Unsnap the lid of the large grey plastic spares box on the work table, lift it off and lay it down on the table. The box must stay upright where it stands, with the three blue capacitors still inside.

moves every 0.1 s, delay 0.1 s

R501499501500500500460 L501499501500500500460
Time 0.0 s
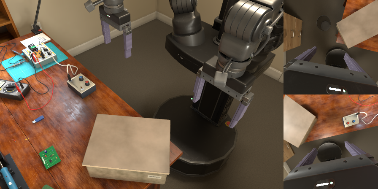C546 R479622425500600500432500574110e521541497 L552621349500600500432500574110e613540406

R504507496494502498460 L494504498502498502460
R509518489485506495460 L482512492505495505460
R512526484480508493500 L473519488508492508500
R513528482477509493500 L467523485509491510500
R515527481476510492460 L465524483510490511500
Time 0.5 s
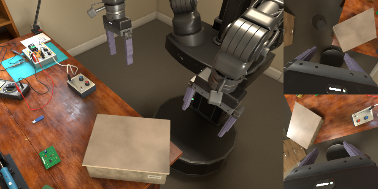C546 R483631420507597477440522577096e521540503 L543627345491599509427487567110e605543402

R515526481476510492460 L465524483510489511500
R513525482476509493460 L465523483509490511460
R511522485478509493460 L468521484509491511460
R509520487480508494460 L470519486508491510460
R508519488482507495460e477512504 L474516488507492509460
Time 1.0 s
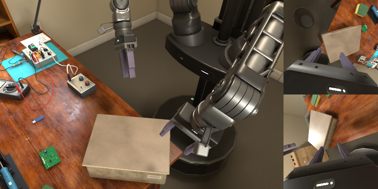C546 R490646409512575435461564566046e517542510 L522641335468592525421460546064e590559386

R508518490484507495460e470517505 L476514489507493508460
R508516491484507495463e467521505 L476514489507493508460
R508516489483506494500e463526503 L476516488507492508460
R508516489483507494500e462531497 L475516487507492508463
R508517488481508495500 L473516486507492508500
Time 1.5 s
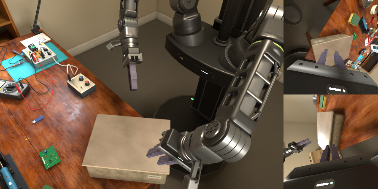C546 R494655403510553416475583549006e503551511 L510649329454583531422445530024e586571378

R508520486479509494500 L470518484508491510500
R508524486477510493500 L470519484509491510500
R509525486476510493500 L475517486507492508500
R510523488477510493500 L482511491505494506500
R510521490479509494500e478588492 L492503497
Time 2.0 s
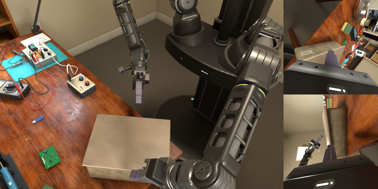C546 R499669394496510401495599510000e476591500 L493659320436569535429430508000e580600369

R508516493483507495500e489578502 L499500499
R504507498491504497500e496541503
Re500512502
R501499500
hold
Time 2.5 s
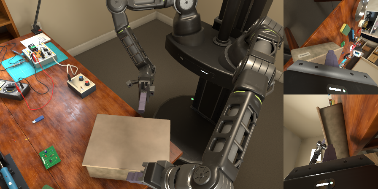C546 R501674392489495401499600495000e474612501 L493660319435568534430429507000e580603369

L501499502
hold
R501498501
hold
R501499501
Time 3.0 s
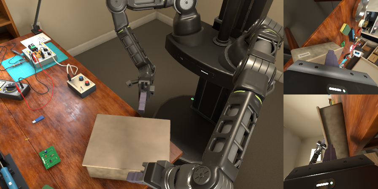C546 R501673392489495401500600495000e474612501 L493660320435568534429429507000e580603369

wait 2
R501500493e500507501 L502512503e500502500
R500501485e500513502 L502525504
R500501482e501512496 L503532505
R500500482e501505491 L503532505
R500500485 L503526508
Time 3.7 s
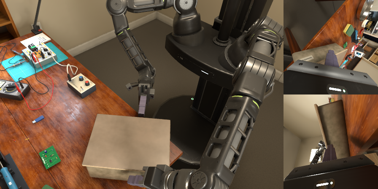C546 R501674386489495401500600495000e474616499 L494671321436568535429430507000e580605368

R500500488 L503519512
R500500491 L502510512
R500499493 L502503510
R500499494 L502501509
R500499494500500500518 L502499507
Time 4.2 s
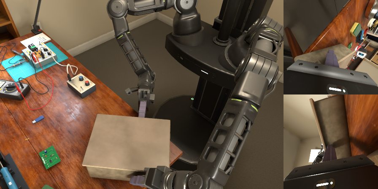C546 R501674380489495401500600495000e474617496 L494679326435568534430429507000e581600368

R499499493 L501499507
R499499492 L500500509
R499498493 L500500511
R499500493
R499503493
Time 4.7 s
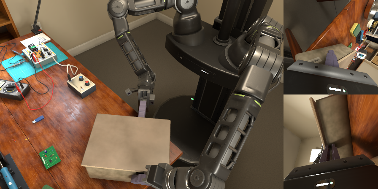C546 R501672379489494401499600494016e475616495 L495678326434569531430429508000e582596369

R499501493
R499500493
R499499493
hold
hold
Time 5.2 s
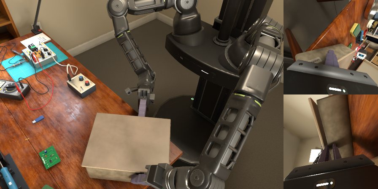C546 R501672379489495401500600495017e474615495 L495678326434569531429429507000e582595369

R500499499 L499501507
R501499504 L498499501
R501500508 L498491491502500500500
R502501512 L499480483501497500500
R502501514 L501467486500494500500
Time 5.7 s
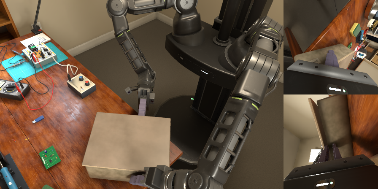C546 R501672380489495401500600495018e474615496 L494677324435568533429429507000e581600368

R502502514 L505457491500492500540
R502504513 L515454496500491500540
R501506512 L526460499500491500540
R501506509 L536467502500491500540
R502506508500500500516 L541473504500492500540
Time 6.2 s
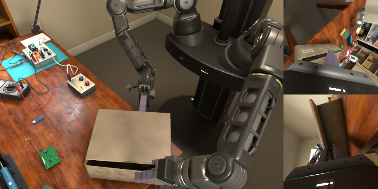C546 R502675388489495401500600495018e474616500 L502655319430568522429429494007e592574373

R502503511 L543475505500493500540e527463516
R501498512 L544476505500493500539
R494491508501500500500 L544477505500494500500
R489485503503500500500 L544477504501494499500
R487482501503500500500 L543477504501493499500
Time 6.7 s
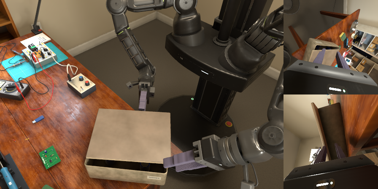C546 R500674392489497401500600497034e473611504 L526641321427568511431429485052e609555383

R488483499503499500500 L541478504500494500500
R491490489 L534482504500495500500
R496496479500500500466e500503491 L526487503501496500500
R497500479e500508489 L514493501
R498500483 L504497501500500499500
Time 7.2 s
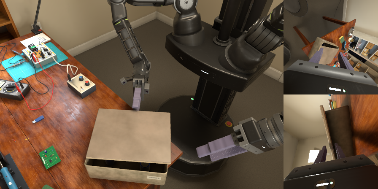C546 R495668387490500400500600500034e474605503 L544632323426568504434429477060e619548392

R500499491
L500499501500500500500
hold
R500499501
hold
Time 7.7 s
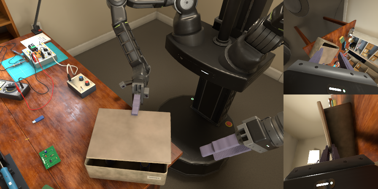C546 R495668382490500401500600500010e474606500 L545631323427568504433429477060e620547392

hold
hold
hold
L501498502
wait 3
R499486507
R497475516
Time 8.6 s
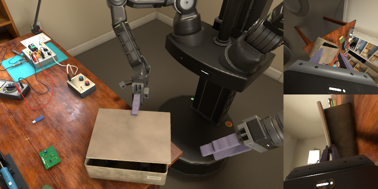C546 R494666383490500401500600500010e474604501 L545631323427568504433429477060e620547392

R494478530
R491488542499501500500
R489495548e504485537
R489498549499501500500
R489499549499501500500
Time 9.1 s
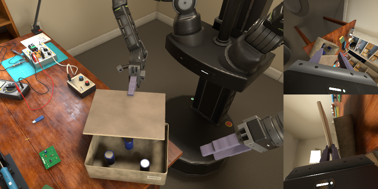C546 R489660406488501401500600501010e476591519 L545631323427568504433429477060e620547392

R489501548499501500500
R489503548499501500500
R490508545
R493523531
R496539517
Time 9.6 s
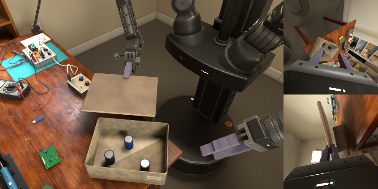C546 R484665429488500401500600500010e480589531 L545631323427568504433429477060e620547392

R498547507
R500547502e494550505
R501540501e499546511
R501531501500501500500
R501521501
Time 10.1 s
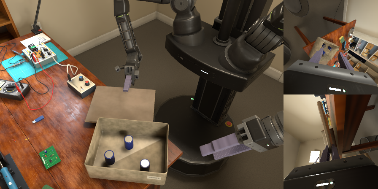C546 R483687431487500401500600500010e477610534 L545631323427568504433429477060e620547392

R501513500
R500506500
hold
hold
R501500501500500500526
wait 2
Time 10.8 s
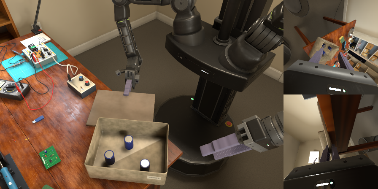C546 R483692431487500401500600500010e477617533 L545631323427568504433429477060e620547392

hold
hold
hold
hold
hold
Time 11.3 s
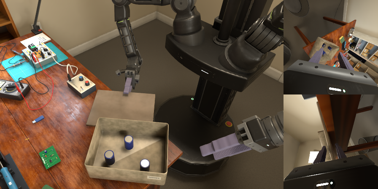C546 R484692431487500401500600500036e477617533 L545631323427568504433429477060e620547392

R500499502
R502499513
R503498525501500500534e506494517
R502491530502500500500e507482521
R500482530504500499500e507465517
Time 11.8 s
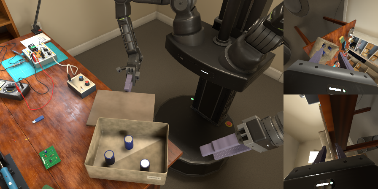C546 R484691440487502401500600502036e479613539 L545631323427568504433429477060e620548392

R495472521508500499500
R492465512510499499500
R491462507510499499500
R491464506510500499500
R493470505508500500500
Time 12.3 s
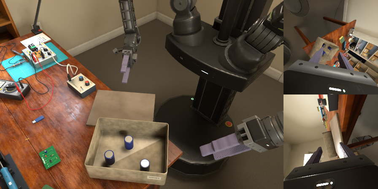C546 R480673447487521403503598520070e487578539 L545631323427568504433429477060e620547392

R495477504506500500500
R497487503
hold
hold
hold
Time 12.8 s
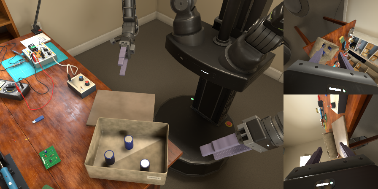C546 R478667448487526404503597526070e493568537 L545631323427568504433429477060e620547392

R501499500
hold
hold
hold
hold
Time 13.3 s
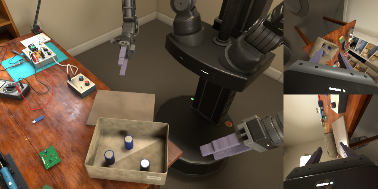C546 R478667448487526404503597526070e493568537 L545631323427568504433429477060e620547392

hold
hold
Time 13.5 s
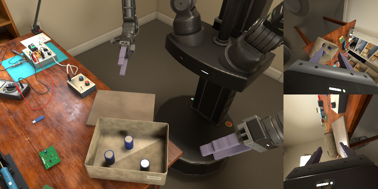C546 R478667448487526404503597526070e493568537 L545631323427568504433429477060e620547392

hold
hold
hold
hold
hold
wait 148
done
